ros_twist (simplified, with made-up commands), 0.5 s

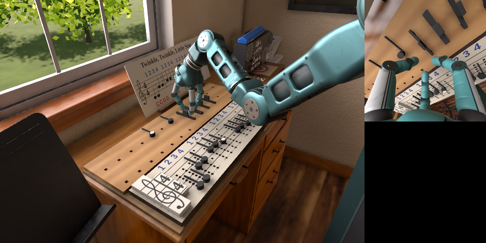R 302 -473 84, 0 1 -100, -88 47 0, 33, tips 0 -25 153, 21 12 152, -22 12 152. Base. Camera 432 315 528, -11 -84 -53, -99 15 -3

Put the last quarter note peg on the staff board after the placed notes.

twist: {linear: {x: 0.119, y: -0.007, z: -0.040}, angular: {x: -0.01, y: 0.01, z: 0.00}}
gripper: {position: 0.033}
thumb: {thumb_x: 0.000, thumb_y: 0.000, thumb_z: 0.000}
index: {index_x: 0.000, index_y: 0.000, index_z: 0.000}
middle: {middle_x: 0.000, middle_y: 0.000, middle_z: 0.000}
cmd_vel: {linear: {x: 0.000, y: 0.000}, angular: {z: 0.000}}
